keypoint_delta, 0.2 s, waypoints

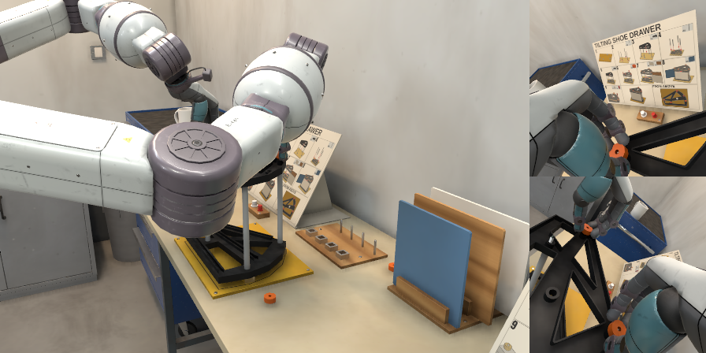R 31 269 1072, 7 100 7, -35 -4 93, 20, tips 22 37 153, 34 77 155, 9 78 154. L -159 269 1180, 1 100 2, -34 2 -94, 15, tips 21 -40 153, 34 -74 154, 9 -75 154. Base. Camera 547, 0 30 96, 100 1 0

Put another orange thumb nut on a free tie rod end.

R506500505499499489481501496t500496500i500505500m500505500 L500500501506499513495500485t503470489i497515495m499516493 B500500500
